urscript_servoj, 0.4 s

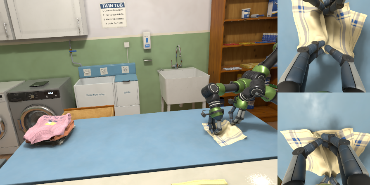R joints -17 47 47 38 -87 101, 691 37 873, 0 -2 -100, 12 -99 2, 0, tips 0 -10 144, 12 2 145, -12 1 145. L joints -20 13 108 27 -88 115, 572 18 914, 32 6 -94, 10 -99 -3, 0, tips 0 11 146, 12 -5 148, -12 -5 146. Torso joints 597. Base. Camera 1191 999 1458, -8 -95 -31, -99 10 -6
servoj([-0.3013, 0.8246, 0.8195, 0.6664, -1.5149, 1.7558]) # right
rq_move(255) # right
set_thumb([0.000, -0.010, 0.144]) # right
set_index([0.012, 0.002, 0.145]) # right
set_middle([-0.012, 0.001, 0.145]) # right
servoj([-0.3424, 0.2324, 1.8841, 0.4701, -1.5354, 2.0106]) # left
rq_move(255) # left
set_thumb([0.000, 0.011, 0.146]) # left
set_index([0.012, -0.005, 0.148]) # left
set_middle([-0.012, -0.005, 0.146]) # left
set_torso([0.597])
set_base([0.000, 0.000, 0.0000])

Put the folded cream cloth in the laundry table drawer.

servoj([-0.2996, 0.8248, 0.8336, 0.6659, -1.5263, 1.7630]) # right
rq_move(135) # right
set_thumb([0.000, -0.043, 0.145]) # right
set_index([0.012, 0.035, 0.147]) # right
set_middle([-0.012, 0.036, 0.147]) # right
servoj([-0.3425, 0.2322, 1.8850, 0.4705, -1.5357, 2.0106]) # left
set_thumb([0.000, -0.003, 0.140]) # left
set_index([0.012, 0.008, 0.142]) # left
set_middle([-0.012, 0.004, 0.142]) # left
set_base([0.000, 0.000, 0.0003])
